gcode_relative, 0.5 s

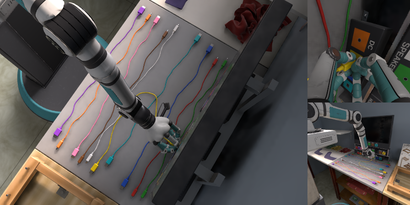R 768 -98 50, 83 -4 -56, 40 -65 65, 11, tips 0 -24 145, -3 -7 132, 0 4 137, -11 7 141, -22 0 146. Base. Camera 748 -244 1274, -11 19 -98, 85 53 1

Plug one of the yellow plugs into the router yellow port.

G91 G1 X-4.0 Y1.0 Z0.5 A-2.8 B-1.3 C2.2 S61.9
M100 (thumb) 0.0 -5.6 2.0
M100 (index) 23.6 -2.9 10.7
M100 (middle) 23.0 28.7 8.4
M100 (ring) -11.8 21.3 6.6
M100 (little) -5.4 -7.6 1.9
